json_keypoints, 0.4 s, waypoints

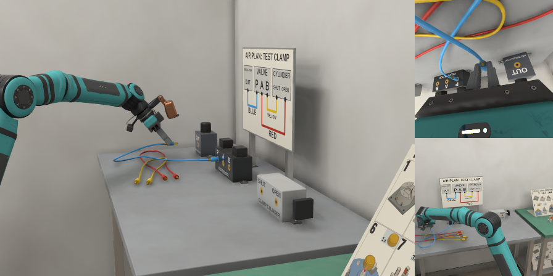R 894 336 86, 55 -28 -79, 44 90 -2, 14. Camera 49 -1340 461, 51 84 -19, 85 -52 -2
{"arm": {"points": [828.1, 369.5, 180.2, 886.3, 320.5, 85.8, 901.2, 351.4, 85.3]}}

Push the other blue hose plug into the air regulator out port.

{"arm": {"points": [894.0, 423.2, 155.9, 961.2, 393.3, 60.7, 966.5, 412.6, 60.5]}}
